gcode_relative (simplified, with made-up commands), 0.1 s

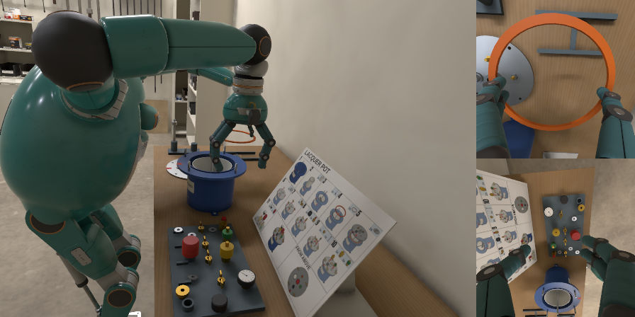R 364 -410 320, 1 -1 -100, -100 0 -1, 79, tips 0 -48 146, 12 48 147, -12 47 147. L 539 308 157, 1 1 -100, 100 0 1, 126, tips 0 75 145, 12 -81 143, -12 -81 143. Base. Camera 198 -978 561, 25 90 -37, 97 -23 9

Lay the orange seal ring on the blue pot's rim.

T1 G91 G1 X0.0 Y0.0 Z0.0 A0.0 B0.0 C0.0 S79.5
T2 G91 G1 X-9.3 Y-18.7 Z9.5 A0.0 B0.0 C0.0 S126.0
